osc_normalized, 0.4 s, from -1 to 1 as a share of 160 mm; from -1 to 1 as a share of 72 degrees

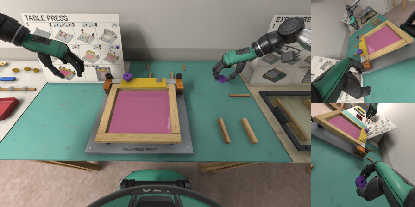R 528 -298 94, 0 0 -100, 26 96 0, 31, tips 15 24 124, 24 70 125, 6 69 125, -10 43 56, -22 42 51. L 481 321 156, 0 1 -100, -26 97 1, 46, tips 15 -16 125, 23 -77 125, 6 -78 125, -10 -40 66, -21 -39 60. Base. Head 0 46. Camera 142 0 442, 58 0 -82, 0 -100 0

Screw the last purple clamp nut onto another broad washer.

[-0.012, 0.643, 0.117, 0.000, 0.000, 0.000, 0.67, 0.001, 0.025, -0.007, 0.000, -0.007, 0.000, 0.000, -0.007, 0.000, 0.000, 0.000, 0.000, 0.000, 0.000, 0.000, 0.000, 0.000, 0.000, 0.000, 0.000, 0.000, 0.04, 0.000, 0.000, 0.000, 0.000, 0.000, 0.000, 0.000, 0.000, 0.000, 0.000, 0.000, 0.000, 0.000, 0.000, 0.000, 0.000, 0.000, 0.000, 0.000, 0.000]
